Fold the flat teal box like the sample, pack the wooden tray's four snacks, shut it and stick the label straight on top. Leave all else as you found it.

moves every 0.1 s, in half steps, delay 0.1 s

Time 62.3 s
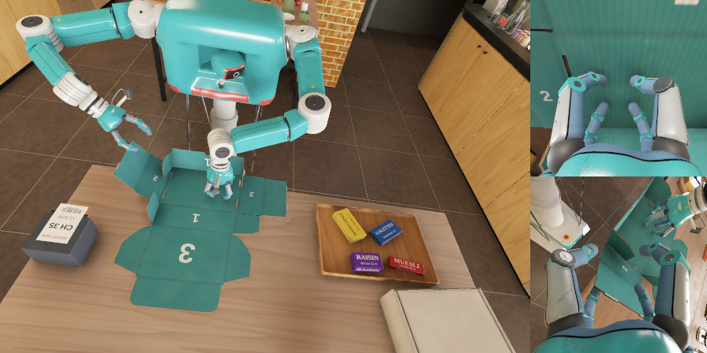C549 R422659415569573495494499400077t500455623i545500623m500545623r453500623e338616472 L484693394501600499426500433047t500530623i531500623m500469623r470500623e550623419

R582456495502500512500r504500499
R588470493502500518500e553476417
R592482493500500522500
R592496493500500522500r503500500
R590506493502500522500
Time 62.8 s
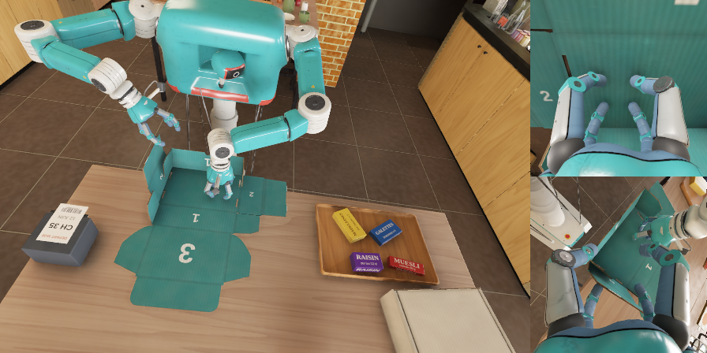C549 R445652413556583496494499400077t500455623i545500623m500545623r456500623e352611451 L484693394501600499426500433047t500530623i531500623m500469623r470500623e550623419

R584516493502500522500
R576522495500500518500
R562524495500500514500r501500500
R548522497500500508500 Li499500501
R528514498500500504500
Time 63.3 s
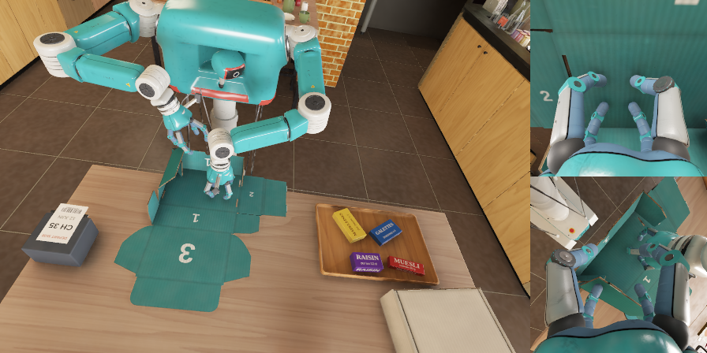C549 R463658412542591497494500400077t500455623i545500623m500545623r454500623e372611436 L484693394501600499426500433047t500530623i531500623m500469623r470500623e550623419

hold
Rr503500501
R494496500
R474484502r503500501
R448472503
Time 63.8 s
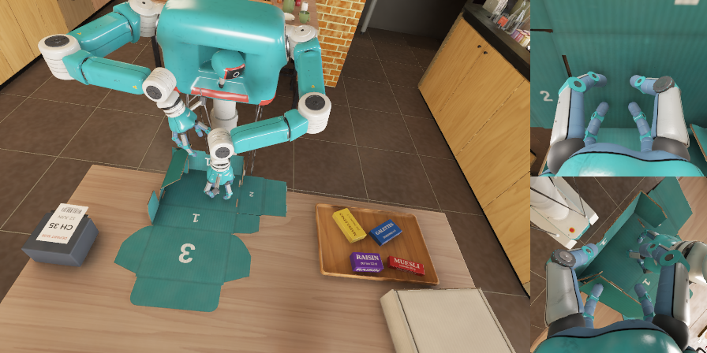C549 R464658412542591497494500400077t500455623i545500623m500545623r456500623e373611436 L484693394501600499426500433047t500530623i531500623m500469623r470500623e550623419

R428468505e437476537
R418472505
R414480505
R414486505r500500499
R420482505500500502500r499500499
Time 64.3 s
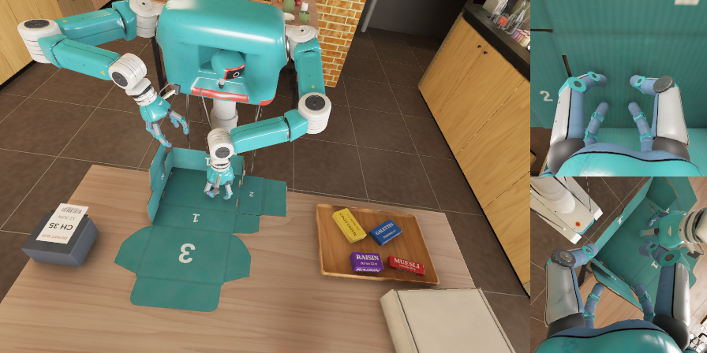C549 R443652414542591497494499400077t500455623i545500623m500545623r457500624e358606446 L484693394501600499426500433047t500530623i531500623m500469623r470500623e550623419

R434480505500500504500
R462484503r498500500
R488494500
hold
hold
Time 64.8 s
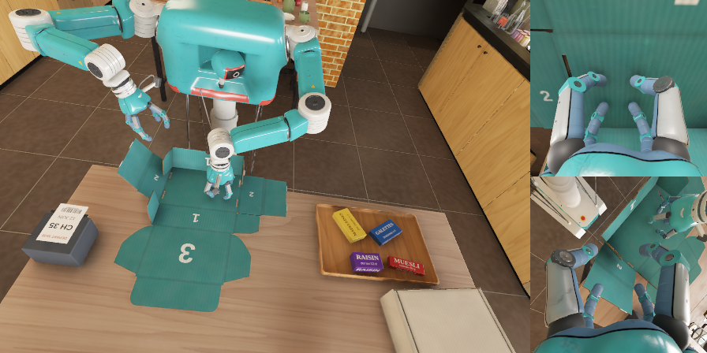C549 R431649414540591497494499400077t500455623i545500623m500545623r455500623e349603455 L484693394501600499426500433047t500530623i531500623m500469623r470500623e550623419

hold
R502498496500498502500t500501500i499500500m500499500r501500500 L502508502m500502500
R510502480496486506500 L508480494502500504500m500501500
R517506462494472510500 L520448484502500506500t500498500i498500500m500502500r502500500
R521506454492466512500t500505499i493500499m500493499r507500499 L537438463500500510500t500497499i494500498m500505498r505500499
R521504456490464512500t500502500i498500500m500498500r502500500 L551452447498502514500t500493498i489500496m500510497r510500497
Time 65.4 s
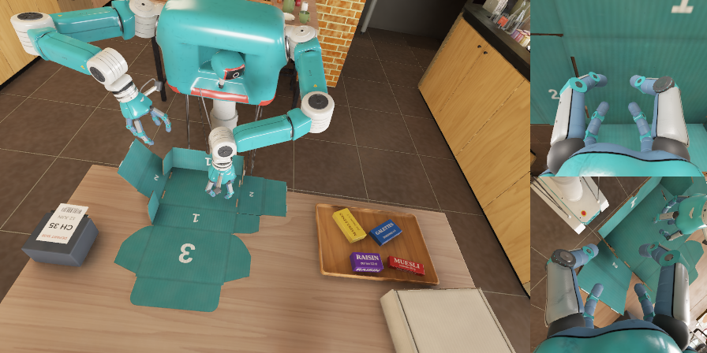C549 R434650408536593500508496400075t500456623i544500623m500544623r456500623e356604448 L487687391498600500426499433045t500529623i529500624m500471623r470500623e556619418

R519504456490464514500t500504500i494500500m500494500r506500500 L557466443498504516500t500499500i498500499m500501500r501500500
R519506456490464514500t500500501i499500500m500499500r501500500 L555474447500508514500t500497500i495500499m500504500r503500500
R521506456490466512500i501500500m500500501r500500501 L547482455498512510500t500503502i504500502m500497502r496500502
R521506456490466512500t500501500i501500500m500501500r499500500 L539488465496518510500t500501500i500500501m500501500r500500501
R521508456490466512500 L532494478494524508500t500501500i502500501m500499500
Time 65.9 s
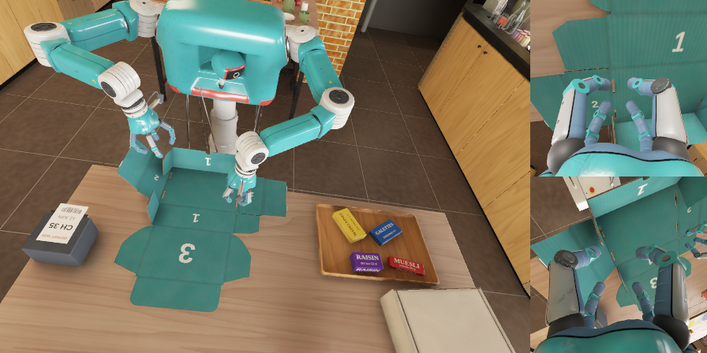C549 R439652396524597501541491409068t500459624i540500623m500540623r460500623e370605438 L500680377486599500422489439038t500526623i524500622m500475623r474500622e567617421

R521510456490466514500t500499500i501500500m500501500r499500500e558492471 L528498482494526506500t500501500i502500500m500498500r499500500
R525516450492472514500 L524502486494528506500i504500501m500496501r498500501
R529526444494478514500t500496500i504500500m500504500r496500500 L524502488494528506500t500502501r497500501
R535540435496486514500t500493500i507500500m500507500r493500500 L524504488492528504500r498500500
R537548429498492516500t500497500i504500500m500504500r496500500 L522502486492530504500t500502500i502500500m500498500r498500500
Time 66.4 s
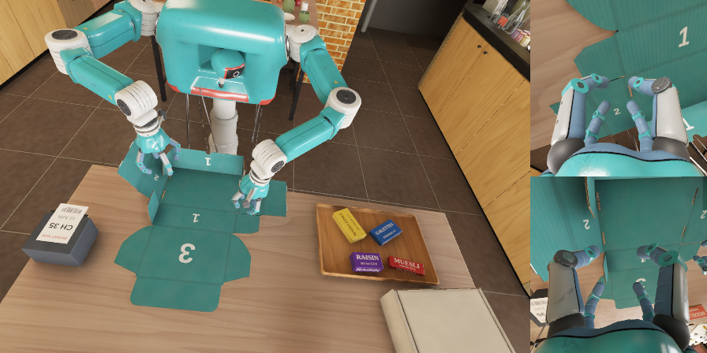C549 R445657383512599500563492423070t500458623i541500623m500541623r458500623e384604432 L507680373481598500411482459042t500528623i527500623m500473623r473500623e571618422

R533556435498496514500t500491500i510500500m500510500r491500500 L522502488494530506500
R529558448498500512500 L524500488494528506500i502500500m500498500
R519560464498502508500 L522500488492528504500r499500500
R510558480m500503500 L522502488492528504500t500501500r498500500
R502560492500500502500r498500500 L522502488494530506500i501500500m500499500
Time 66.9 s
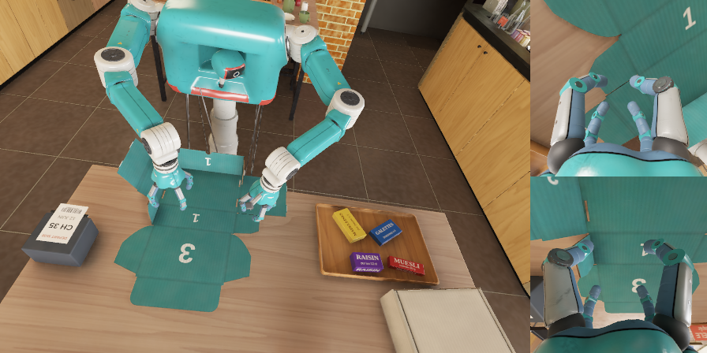C549 R453672368500600500567500425091t500448623i552500623m500552623r449500623e412612428 L513681369476597500404476485046t500530623i529500623m500471623r471500623e574619423

R500558498 L522502488494528506500r499500500
R502536500 L514500494496518502500
R500512502
hold
hold
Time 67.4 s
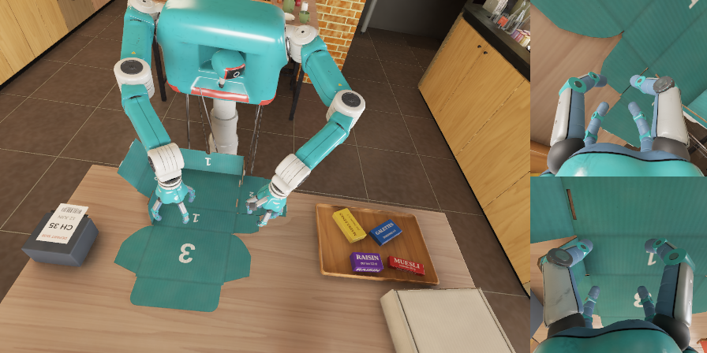C549 R453684367499600500567501426092t500447623i553500623m500553623r447500623e420619430 L517682366473596501404473505047t500530623i530500623m500470623r470500623e575621424

hold
hold
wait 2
R500496504
hold
hold
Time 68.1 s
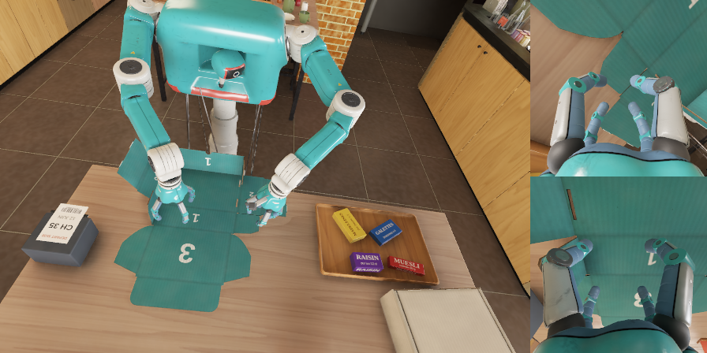C549 R453684367499600500567500425092t500447623i553500623m500553623r447500623e419618430 L517682366473596501404473505047t500530623i530500623m500470623r470500623e575620424

hold
R502520502 L496522500
R502544502 L492546500
R500544502 L492544502500502500500
R500530502e514518508 L494526500
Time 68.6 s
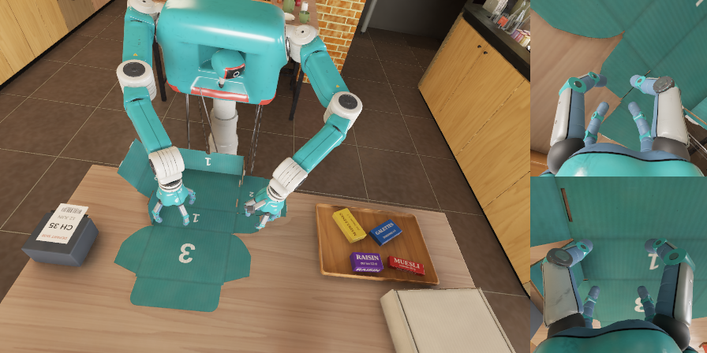C549 R453690367499600500567501425092t500447623i553500623m500553623r447500623e424622432 L516689366473596502404473505047t500530623i530500623m500470623r470500623e572624424

R500524502e518516508 L494516502
R500522502500502500500e526514512 L496512502
R498522504e524514510 L494506498
R498522504e512512510 L488504498
Re506512508 L482504498
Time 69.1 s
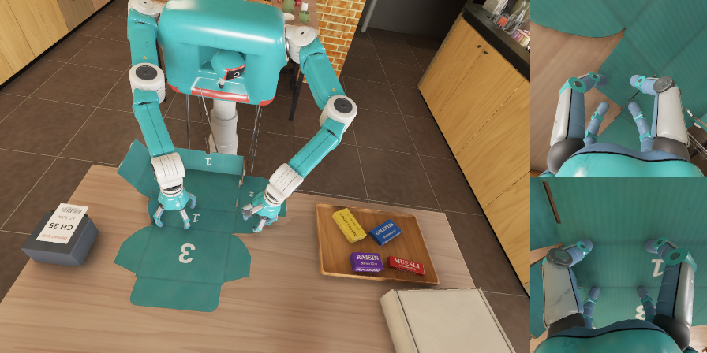C549 R454693366500600498566499425091t500446623i554500622m500551623r446500623e428624433 L514692367473596501404473506047t500530623i530500623m500470623r470500623e570626423

Ri499500501r501500501 L484504498
Rm500503501 L490504498
Rt500501500 Lm500499501
Rm500504501r502500501
Ri499500502
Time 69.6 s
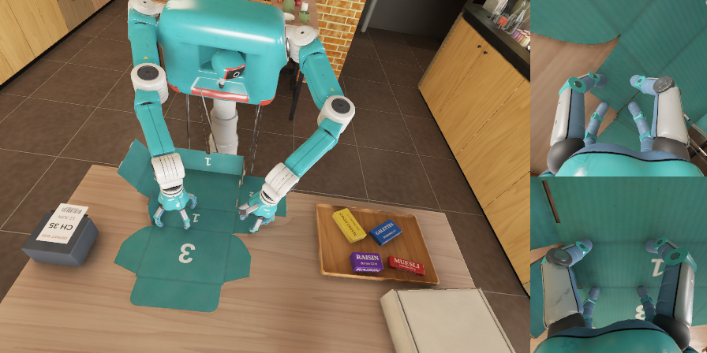C549 R454693366500600498566499425092t500446623i554500622m500551623r446500623e429624433 L512692367473596501404473506048t500530623i530500623m500469623r470500623e569626423

L496504498502500504500m500501501
Rt500502500m500505501 L494500498502500518500
R496522506502500502500t500501500 L494494498502500532500
Ri498500501 L498490498503500538500
Rt500499500m500505500 L500484498503500538500m500505500
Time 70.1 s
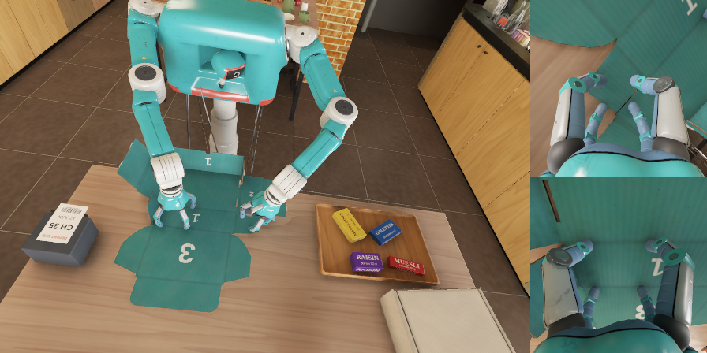C549 R453693366501600498566498425091t500448623i554500623m500552623r447500623e426624432 L512690367457590502410457505053t500530623i530500623m500464624r470500623e574629425

Ri497500501 L502478496501500538500m500507500
Rm500506500 L500474496501500536500m500509499
Rr502500501 L494466496500500530500m500511498
L484458498502500524500m500513497
L472454498500502516500m500515497
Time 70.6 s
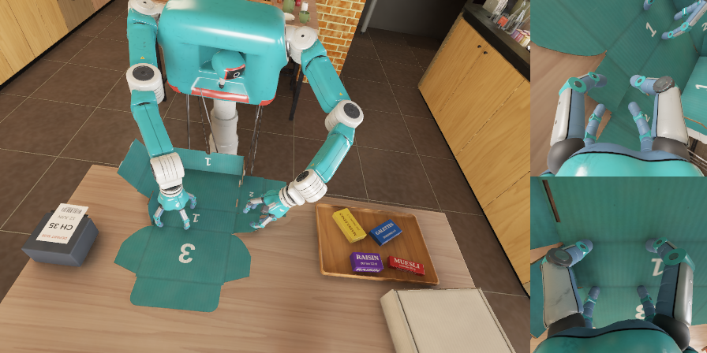C549 R453693366501600498566498425091t500447623i554500623m500552623r447500623e426624432 L512683367434575503425434504057t500530623i530500623m500460625r470500623e580633429

Rm500507500 L460456501500502512500m500518496
Ri496500501 L446460501m500519496
Rr502500501 L438472503m500518496
L440484501500502500500m500508499
Rm500502499 L444490501500500494500m500501501
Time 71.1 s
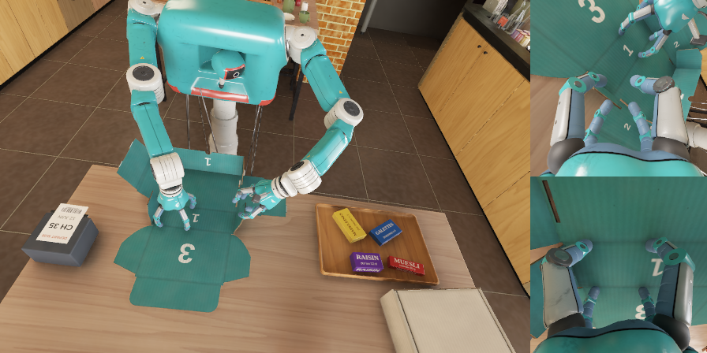C549 R453693366500600498566499425096t500447623i554500623m500556624r447500623e426624432 L500674367432573504427432505036t500530623i530500623m500481619r470500623e576630427

Rm500501499 L442498501500500486500m500497502
Ri496500501 L440508503500500480500m500494503
Rt500503500i494500501m500496501r506500501 L440518503500500474500m500491503
Rt500507500i489500500m500490501r511500500 L444528503500500470500m500489504
Rt500507500m500489501r512500500 L452538501500500472500m500487504
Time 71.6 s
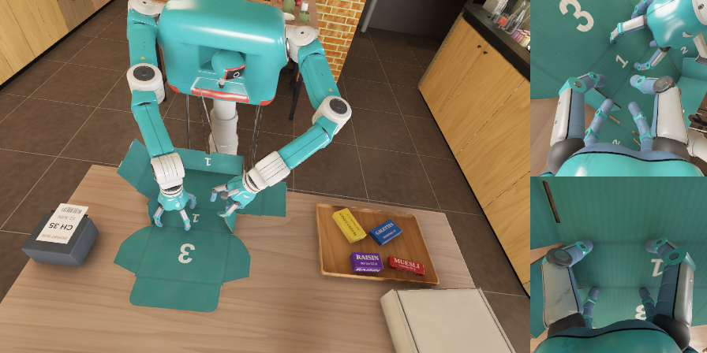C549 R453693366500600499566499425093t500449623i553500623m500556623r446500623e427624432 L486677368448585503415448505040t500530623i530500623m500477622r470500623e562625421

Rt500498500i499500500m500497500r501500500 L460542501498500478500m500490502
Rt500496500i500500501m500496500 L474542498498500486500m500492501
Rr499500501 L486538498
Rt500495500 L492532498
Rm500495500 L496524500
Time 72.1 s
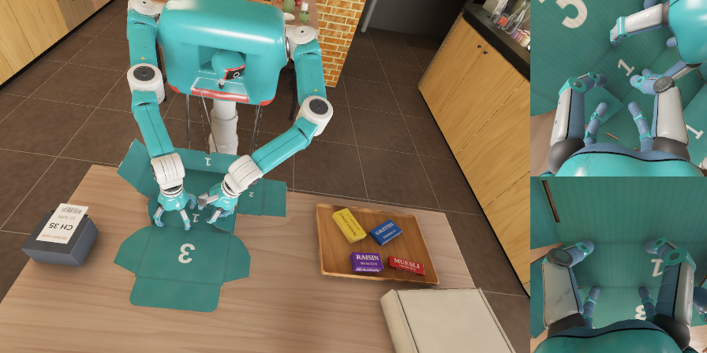C549 R453693366500600499566499425095t500447623i552500622m500555623r448500622e427624432 L479687368458591502409458506050t500530623i530500623m500467624r470500623e551627420

Rt500498500m500495501r498500501 Lm500499500
Rt500501500m500495501
Ri501500502
Ri502500502 L498500498m500499501
L506480498
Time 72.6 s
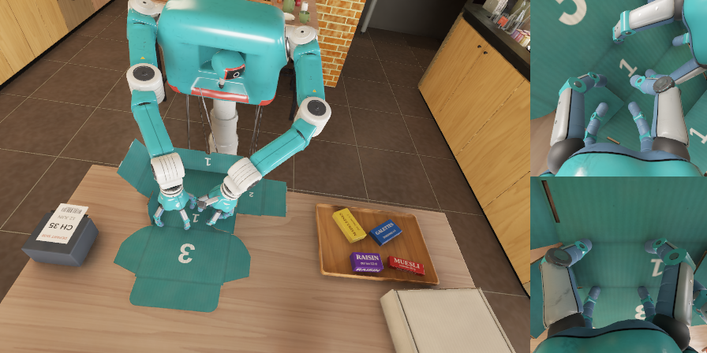C549 R453693366500600498566499425093t500446623i552500623m500553623r448500623e426624432 L479688368458591502409458506049t500530623i530500623m500468623r470500623e551628420

Rr498500501 L516456498
Rr497500501 L532440498m500501500
Ri502500501 L546440497
L558444495500500494500m500502499
Rr496500501 L560454493500500490500
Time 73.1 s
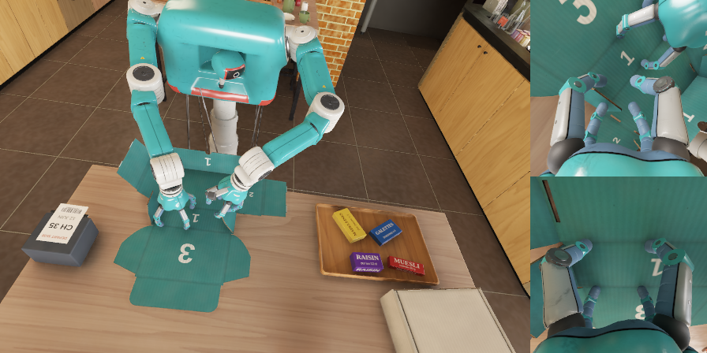C549 R453693366500600499566499425092t500447623i552500623m500552623r448500623e426624432 L489675368459591501409459505049t500530623i530500623m500468624r470500623e561620420

L538474495502500492500
L514492498
Ri503500501m500498500r495500501
hold
hold
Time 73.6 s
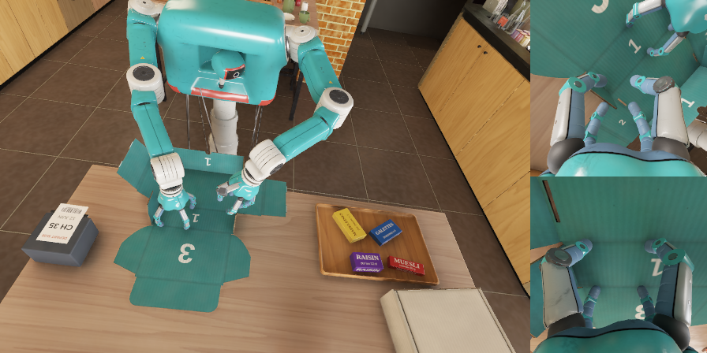C549 R453693366500600499566499425092t500447623i552500623m500551623r448500623e426624432 L494672368463593502407463505048t500530623i530500623m500469623r470500623e564618420

Rm500499500
Rr494500501 L498500496
Rm500501500 L498502494
Ri504500500
Rm500502500
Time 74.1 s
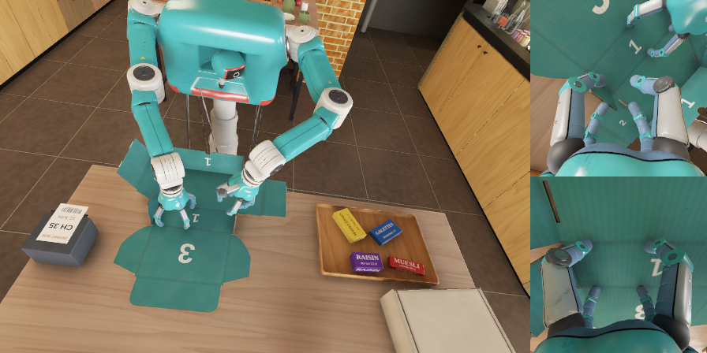C549 R454693366500600498566499425092t500447623i552500623m500551623r448500624e427624432 L494672367463593502407463505048t500530623i530500623m500469623r470500623e563618420

Rr493500500
hold
R498516506i505500501m500502500 L516498498
R498498512 L556490495500500496500
R498480518m500502500 L588486501t500502500i502500500m500499500r498500500
R496464520i503500500r497500500 L586488521498500498500
